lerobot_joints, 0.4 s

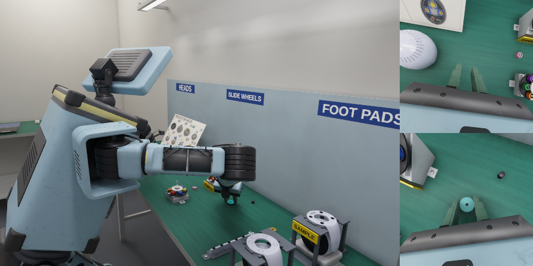R joints 117 41 -116 103 -119 43 46, 573 -168 19, 43 24 -87, 51 -86 1, 32. L joints 80 63 -64 136 -131 81 60, 452 247 94, 49 -8 -87, -16 -99 0, 23. Torso joints 408. Base. Camera -130 -927 578, 56 79 -24, 82 -57 1
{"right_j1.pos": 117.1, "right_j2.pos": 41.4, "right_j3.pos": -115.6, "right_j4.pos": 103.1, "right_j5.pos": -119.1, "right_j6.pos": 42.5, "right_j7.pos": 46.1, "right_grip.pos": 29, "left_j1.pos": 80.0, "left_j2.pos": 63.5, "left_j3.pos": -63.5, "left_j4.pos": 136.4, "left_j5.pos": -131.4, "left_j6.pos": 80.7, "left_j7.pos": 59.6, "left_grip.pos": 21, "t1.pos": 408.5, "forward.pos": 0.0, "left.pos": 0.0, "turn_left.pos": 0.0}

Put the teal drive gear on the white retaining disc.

{"right_j1.pos": 122.2, "right_j2.pos": 41.5, "right_j3.pos": -114.4, "right_j4.pos": 113.8, "right_j5.pos": -119.1, "right_j6.pos": 48.1, "right_j7.pos": 50.7, "right_grip.pos": 24, "left_j1.pos": 79.9, "left_j2.pos": 63.5, "left_j3.pos": -63.6, "left_j4.pos": 136.3, "left_j5.pos": -131.4, "left_j6.pos": 80.7, "left_j7.pos": 59.5, "left_grip.pos": 21, "t1.pos": 408.9, "forward.pos": 0.0, "left.pos": 0.0, "turn_left.pos": 0.0}
